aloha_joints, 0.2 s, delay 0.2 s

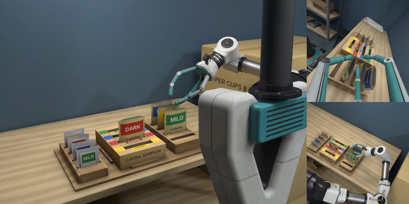R joints 64 66 -50 93 -52 77 -158, 535 -170 178, 2 82 -57, 100 -2 0, 39, tips 0 -26 199, 23 13 199, -23 13 199. Torso joints 274. Camera -317 448 538, 81 -49 -33, -52 -85 0
[1.109, 1.144, -0.878, 1.631, -0.912, 1.352, -2.753, 0.22, 0.000, -0.026, 0.199, 0.023, 0.013, 0.199, -0.023, 0.013, 0.199, 0.274]

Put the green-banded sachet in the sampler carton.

[1.066, 1.148, -0.883, 1.631, -0.918, 1.326, -2.791, 0.22, 0.000, -0.026, 0.199, 0.023, 0.013, 0.199, -0.022, 0.012, 0.198, 0.274]
